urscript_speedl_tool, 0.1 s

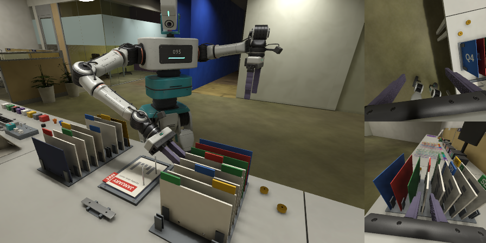R 28 411 581, 75 53 -41, -48 0 -88, 27. L 326 211 878, 0 100 0, -53 0 -85, 128. Base. Camera 512, 0 38 93, 100 -1 0

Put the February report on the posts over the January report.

speedl(in_tool([0.000, 0.000, 0.000, 0.00, 0.00, 0.00]), a=5) # right
rq_move(255) # right
speedl(in_tool([0.000, 0.000, 0.000, 0.00, 0.00, 0.00]), a=5) # left
rq_move(0) # left
set_base([0.000, 0.000, 0.00])
